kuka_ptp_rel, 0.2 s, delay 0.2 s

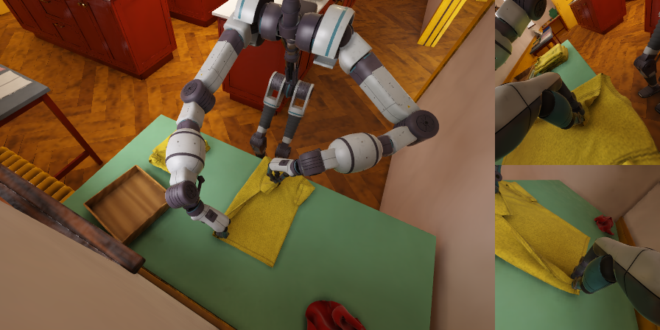R joints 91 4 -68 39 95 -68 -66, 880 109 43, 0 0 -100, 0 100 0, 0, tips 21 48 154, 31 65 156, 6 63 154. L joints 69 64 -62 114 97 -61 -52, 549 216 57, 0 0 -100, 0 100 0, 0, tips 20 -49 154, 31 -62 155, 6 -60 155. Torso joints 486. Base. Camera 1131 350 974, -51 -26 -82, -48 88 2

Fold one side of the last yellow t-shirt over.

R: PTP_REL {A1 0.00, A2 -0.04, A3 -0.02, A4 0.01, A5 -0.04, A6 0.02, A7 0.06}
L: PTP_REL {A1 -0.05, A2 0.10, A3 0.03, A4 0.00, A5 0.09, A6 0.03, A7 -0.12}
L: GRIP(0.3)
